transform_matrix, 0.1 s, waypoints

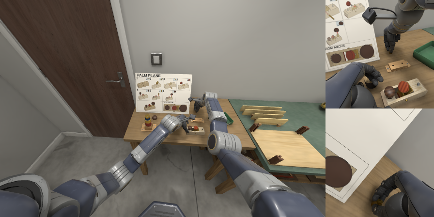R 763 -192 26, 0 0 -100, 100 4 0, 6, tips 15 35 124, 24 52 124, 6 59 126, -9 40 58, -21 40 53. L 559 -101 61, 5 -52 -85, -100 -8 -1, 53, tips 15 -13 124, 23 -80 125, 7 -81 125, -10 -41 66, -21 -39 59. Base. Head 6 43. Camera 117 8 625, 72 8 -69, 11 -99 0
right matrix: -0.042 0.999 -0.005 0.763 0.999 0.042 0.002 -0.192 0.002 -0.005 -1.000 0.026; gripper: 0.006; thumb: 0.015 0.035 0.124; index: 0.024 0.052 0.124; middle: 0.006 0.059 0.126; ring: -0.009 0.040 0.058; little: -0.021 0.040 0.053
left matrix: 0.063 -0.997 0.046 0.559 -0.852 -0.078 -0.518 -0.101 0.520 -0.007 -0.854 0.061; gripper: 0.053; thumb: 0.015 -0.013 0.124; index: 0.023 -0.080 0.125; middle: 0.007 -0.081 0.125; ring: -0.010 -0.041 0.066; little: -0.021 -0.039 0.059
base: 0.000 0.000 0.000
head: 0.106 0.751

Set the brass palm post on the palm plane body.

right matrix: -0.047 0.999 -0.001 0.762 0.999 0.047 0.003 -0.192 0.003 -0.001 -1.000 0.032; gripper: 0.000; thumb: 0.015 0.044 0.121; index: 0.023 0.050 0.123; middle: 0.006 0.051 0.123; ring: -0.010 0.041 0.057; little: -0.021 0.040 0.052
left matrix: 0.063 -0.997 0.046 0.560 -0.852 -0.078 -0.518 -0.105 0.520 -0.007 -0.854 0.056; gripper: 0.046; thumb: 0.015 -0.016 0.124; index: 0.024 -0.078 0.125; middle: 0.007 -0.078 0.125; ring: -0.010 -0.041 0.065; little: -0.021 -0.038 0.059
base: 0.000 0.001 0.000
head: 0.104 0.751
